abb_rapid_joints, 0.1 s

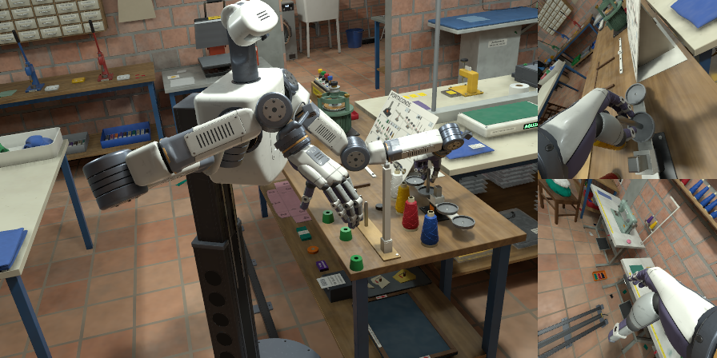R joints 65 110 -39 135 -92 78 -132, 359 -420 475, 0 -1 -100, 96 -29 0, 96, tips 15 -12 123, 21 106 124, 4 106 125, -13 107 122, -28 104 102. L joints 38 11 12 60 -34 -115 109, 532 469 116, 1 0 -100, 72 -69 1, 17, tips 15 -31 125, 24 -63 126, 7 -63 125, -10 -40 66, -21 -39 60. Torso joints 830. Base. Camera 549 -1262 976, -31 84 -44, 95 30 -10
T_ROB_R: MoveAbsJ [65.4,109.9,-38.7,134.6,-91.5,78.5,-132.0], vmax, fine, tool0;
T_ROB_R: g_MoveTo 96.0;
T_ROB_R: Set_thumb [15.0,-12.0,123.1];
T_ROB_R: Set_index [21.1,105.7,124.2];
T_ROB_R: Set_middle [4.0,106.3,125.3];
T_ROB_R: Set_ring [-12.5,106.7,121.6];
T_ROB_R: Set_little [-28.1,104.4,102.2];
T_ROB_L: MoveAbsJ [37.7,11.2,12.2,60.3,-33.8,-114.7,109.2], vmax, fine, tool0;
T_ROB_L: g_MoveTo 16.7;
T_ROB_L: Set_thumb [14.6,-30.9,124.5];
T_ROB_L: Set_index [23.5,-62.5,125.5];
T_ROB_L: Set_middle [6.6,-62.7,124.8];
T_ROB_L: Set_ring [-9.6,-40.0,66.3];
T_ROB_L: Set_little [-21.0,-38.7,59.7];
Set_torso [830.0];
Set_base [0.0,0.0,0.0];

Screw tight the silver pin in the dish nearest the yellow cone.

T_ROB_R: Set_thumb [14.9,-12.0,123.1];
T_ROB_L: MoveAbsJ [37.0,11.3,11.8,61.4,-33.6,-114.4,107.9], vmax, fine, tool0;
T_ROB_L: g_MoveTo 6.2;
T_ROB_L: Set_thumb [14.6,-36.8,124.5];
T_ROB_L: Set_index [23.5,-57.6,125.5];
T_ROB_L: Set_middle [6.6,-58.7,125.8];
T_ROB_L: Set_ring [-9.7,-40.0,66.2];
T_ROB_L: Set_little [-20.8,-38.7,59.8];
Set_base [-0.1,0.2,0.0];
